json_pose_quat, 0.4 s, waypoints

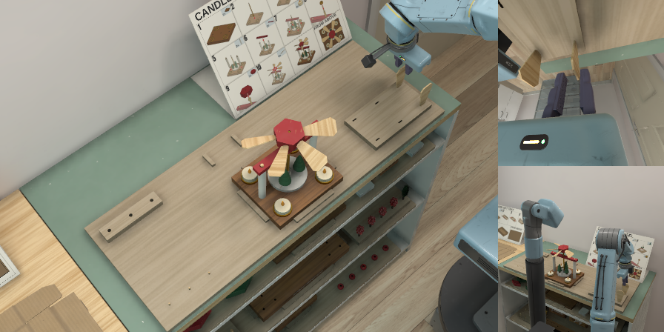R 541 60 116, 0 -17 -98, 100 -2 0, 22. Base. Camera -96 1037 1400, 43 -33 -84, -66 -75 -5
{"arm": {"position": [0.541, 0.060, 0.116], "rotation": [0.063, 0.711, 0.698, -0.061], "gripper": 0.022}, "base": [0.000, 0.000, 0.000]}

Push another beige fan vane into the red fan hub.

{"arm": {"position": [0.535, 0.060, 0.083]}}
